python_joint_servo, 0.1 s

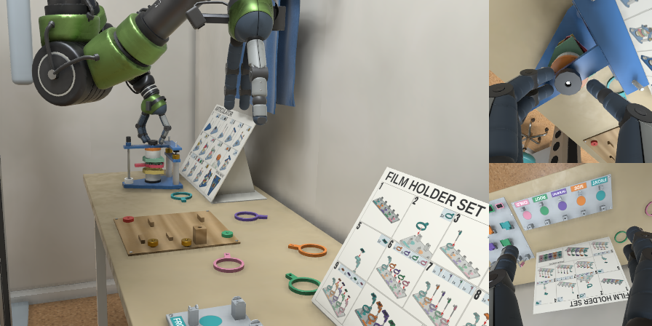R joints 38 -4 135 -35 -105 -137, 301 -469 402, 0 1 -100, 14 99 1, 126, tips 0 -75 146, 12 74 147, -12 74 147. L joints 62 25 56 38 -90 74, 376 637 161, -2 1 -100, 76 -65 -2, 39, tips 0 29 145, 12 -28 147, -12 -28 146. Torso joints 840. Base. Camera 48 -1145 481, 34 91 -22, 94 -34 3
right.servo_j([0.664, -0.075, 2.362, -0.613, -1.841, -2.399])
right.gripper.move(0.126)
right.move_thumb(0.000, -0.075, 0.146)
right.move_index(0.012, 0.074, 0.147)
right.move_middle(-0.012, 0.074, 0.147)
left.servo_j([1.081, 0.431, 0.970, 0.660, -1.579, 1.299])
left.gripper.move(0.039)
left.move_thumb(0.000, 0.029, 0.145)
left.move_index(0.012, -0.028, 0.147)
left.move_middle(-0.012, -0.028, 0.146)
torso.move(0.840)
base.move(0.000, 0.000, 0.000)

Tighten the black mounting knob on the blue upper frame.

left.servo_j([1.083, 0.426, 0.977, 0.664, -1.575, 1.297])
left.gripper.move(0.040)
left.move_thumb(0.000, 0.029, 0.146)
left.move_index(0.012, -0.028, 0.146)
